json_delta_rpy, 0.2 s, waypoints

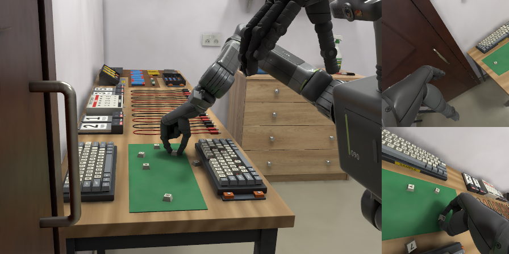R 542 -217 17, -1 0 -100, 86 -50 -1, 6, tips 15 31 124, 16 59 125, 7 45 63, -10 43 57, -23 41 52. L 463 299 319, 0 0 -100, -100 0 0, 96, tips 15 12 123, 21 -106 124, 4 -106 125, -13 -107 122, -28 -104 102. Base. Camera 678 793 387, -17 -94 -29, -99 16 4

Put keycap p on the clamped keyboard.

{"right": {"position": {"x": -0.3, "y": 0.2, "z": 10.8}, "grip": 0.16, "thumb": {"thumb_x": -0.2, "thumb_y": -5.3, "thumb_z": 0.3}, "index": {"index_x": -1.1, "index_y": 8.4, "index_z": 0.6}, "middle": {"middle_x": 0.0, "middle_y": -1.0, "middle_z": 4.0}, "ring": {"ring_x": 0.0, "ring_y": -1.0, "ring_z": 3.0}, "little": {"little_x": 1.0, "little_y": -1.0, "little_z": 3.0}}, "left": {"position": {"x": -0.5, "y": 0.2, "z": 0.3}}, "base": {"forward": -0.1, "left": 0.1, "turn_left": 0.0}}
